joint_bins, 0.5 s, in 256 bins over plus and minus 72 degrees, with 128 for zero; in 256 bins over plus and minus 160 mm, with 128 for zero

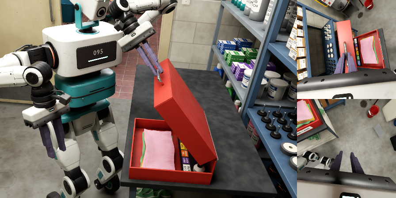R joints 107 73 -90 112 -84 94 27, 434 -351 176, 17 3 -98, 21 -98 0, 32. L joints 138 10 -97 95 -85 96 29, 482 31 378, 65 21 -73, -54 -55 -64, 10. Torso joints 324. Base. Camera 1078 -620 780, -60 62 -51, 68 73 9

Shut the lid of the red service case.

128 128 128 128 128 128 128 63 125 122 128 136 128 125 143 0 128 128 128 128
